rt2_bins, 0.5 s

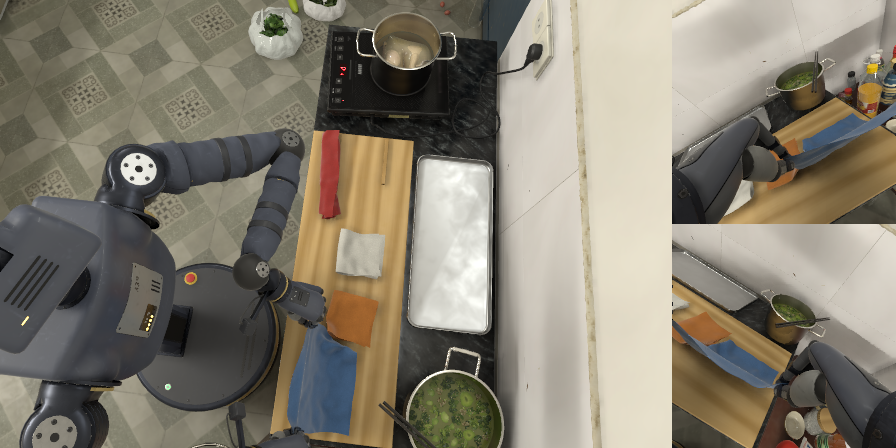R 423 -212 932, 4 21 -98, 100 8 5, 0, tips 14 39 125, 17 48 125, 7 45 62, -10 43 56, -22 42 51. L 423 14 932, 7 -24 -97, -99 7 -9, 0, tips 15 -40 125, 17 -52 126, 7 -45 63, -10 -43 56, -22 -42 51. Base. Camera 484 -89 2007, -2 31 -95, 99 11 1

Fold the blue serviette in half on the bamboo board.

0 147 128 175 134 161 125 255 128 128 128 128 128 128 128 128 128 128 128 128 128 128 128 142 127 175 134 167 140 255 128 128 128 128 128 128 128 128 128 128 128 128 128 128 128 128 128 128
